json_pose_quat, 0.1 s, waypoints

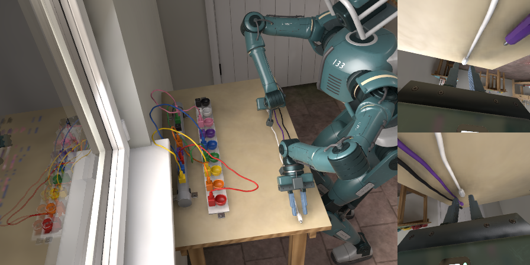R 313 -170 33, -2 -71 -71, 100 -3 0, 24. L 327 388 32, 2 71 -71, -100 1 -1, 24. Base. Camera 601 1213 1182, 1 -74 -67, -99 9 -11
{"right": {"position": [0.313, -0.170, 0.033], "rotation": [0.265, 0.664, 0.643, -0.275], "gripper": 0.024}, "left": {"position": [0.327, 0.388, 0.032], "rotation": [0.276, -0.650, 0.656, 0.267], "gripper": 0.024}, "base": [0.000, 0.000, 0.000]}

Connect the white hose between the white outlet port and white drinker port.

{"right": {"position": [0.313, -0.171, 0.017], "rotation": [0.265, 0.664, 0.643, -0.274]}, "left": {"position": [0.327, 0.388, 0.016], "rotation": [0.275, -0.650, 0.657, 0.266]}}
